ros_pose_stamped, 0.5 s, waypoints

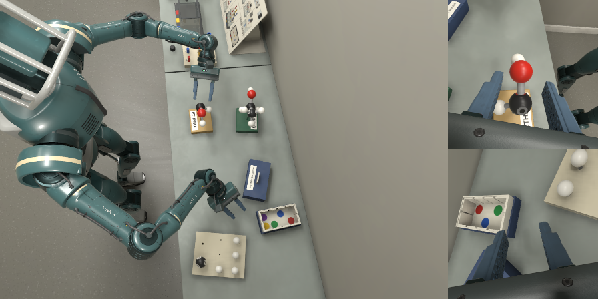R 581 -335 121, 54 -49 -69, -83 -43 -34, 40. L 497 116 215, -18 -75 -64, -97 23 0, 50. Base. Camera 430 -539 1292, 11 36 -93, 99 -13 6
right_pose: {position: {x: 0.5813, y: -0.3346, z: 0.1205}, orientation: {x: 0.751, y: -0.530, z: 0.392, w: 0.048}}
right_gripper: {position: 0.0401}
left_pose: {position: {x: 0.4970, y: 0.1161, z: 0.2152}, orientation: {x: 0.560, y: -0.711, z: 0.262, w: 0.334}}
left_gripper: {position: 0.0499}
base: {forward: 0.0000, left: 0.0000, turn_left: 0.000}

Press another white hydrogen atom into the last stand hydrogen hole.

right_pose: {position: {x: 0.5562, y: -0.3948, z: 0.0914}, orientation: {x: 0.746, y: -0.488, z: 0.382, w: 0.243}}
left_pose: {position: {x: 0.4971, y: 0.1161, z: 0.2152}, orientation: {x: 0.561, y: -0.710, z: 0.263, w: 0.333}}
base: {forward: 0.0000, left: 0.0002, turn_left: 0.001}
